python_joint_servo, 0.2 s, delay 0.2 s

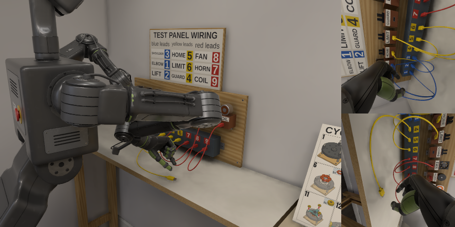R joints 83 13 -119 126 23 -107 71, 392 -75 61, 38 -59 -71, 83 55 0, 16, tips 15 25 124, 16 69 125, 6 44 74, -10 41 66, -21 39 59. L joints 116 39 -124 135 51 -101 74, 418 257 196, 6 69 -72, -100 9 0, 16, tips 15 -25 125, 15 -69 126, 6 -43 74, -10 -41 66, -21 -39 60. Torso joints 411. Base. Camera -157 -803 509, 57 77 -27, 80 -59 1
right.servo_j([1.442, 0.232, -2.080, 2.195, 0.396, -1.863, 1.238])
right.gripper.move(0.016)
right.move_thumb(0.015, 0.025, 0.124)
right.move_index(0.016, 0.069, 0.125)
right.move_middle(0.006, 0.044, 0.074)
right.move_ring(-0.010, 0.041, 0.066)
right.move_little(-0.021, 0.039, 0.059)
left.servo_j([2.025, 0.682, -2.156, 2.350, 0.894, -1.764, 1.287])
left.gripper.move(0.016)
left.move_thumb(0.015, -0.025, 0.125)
left.move_index(0.015, -0.069, 0.126)
left.move_middle(0.006, -0.043, 0.074)
left.move_ring(-0.010, -0.041, 0.066)
left.move_little(-0.021, -0.039, 0.060)
torso.move(0.411)
base.move(0.000, 0.000, 0.000)

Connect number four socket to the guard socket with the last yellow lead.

right.servo_j([1.430, 0.214, -2.086, 2.172, 0.396, -1.872, 1.258])
right.move_thumb(0.016, 0.026, 0.124)
right.move_index(0.015, 0.068, 0.125)
left.servo_j([2.026, 0.683, -2.155, 2.350, 0.895, -1.763, 1.285])
left.move_index(0.015, -0.068, 0.126)
left.move_middle(0.006, -0.044, 0.074)
left.move_ring(-0.010, -0.041, 0.065)
